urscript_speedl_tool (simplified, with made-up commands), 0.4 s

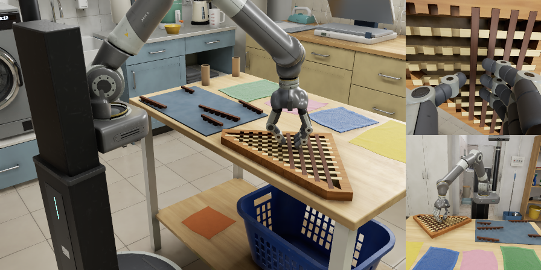R 268 548 1155, 9 100 -1, 98 -9 -15, 23, tips 0 -25 176, 30 23 178, 0 22 178, -30 22 178. Base. Camera 612, -1 42 91, 100 2 0

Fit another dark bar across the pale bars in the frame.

speedl(in_tool([0.158, -0.132, -0.052, 0.01, -0.08, 0.92]), a=5)
rq_move(226)
set_thumb([0.000, 0.010, -0.001])
set_index([0.000, -0.009, -0.001])
set_middle([0.000, -0.008, -0.001])
set_ring([0.000, -0.009, -0.001])
set_base([0.000, 0.000, 0.000])
